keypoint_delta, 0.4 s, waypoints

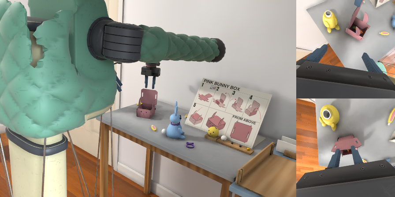R 43 529 1832, 0 100 0, 96 0 -29, 34. L -143 545 1838, 57 82 3, 5 0 -100, 110. Camera 707, 2 32 95, 100 -6 0

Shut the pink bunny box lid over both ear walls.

R500510499501501500501501500 L500500500500500500500500500
